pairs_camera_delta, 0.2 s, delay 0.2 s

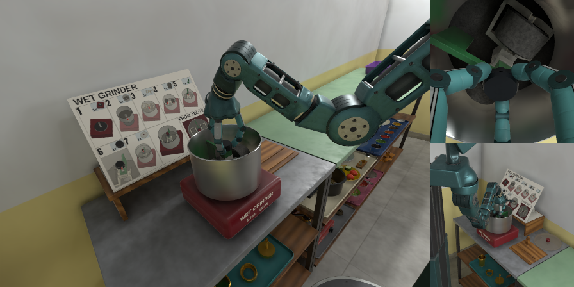R 31 2 602, 12 87 49, 66 29 -69, 33, tips 0 -23 151, 18 10 151, -27 16 152. Base. Camera 514, -12 -86 -49

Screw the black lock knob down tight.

position x=-2 y=-1 z=-1 rotation rx=+3.5 ry=+23.1 rz=+13.2 grip=-15 thumb thumb_x=+0 thumb_y=+31 thumb_z=-18 index index_x=-37 index_y=-21 index_z=-30 middle middle_x=+41 middle_y=-23 middle_z=-28 | base forward=+0 left=+0 turn_left=+0.0
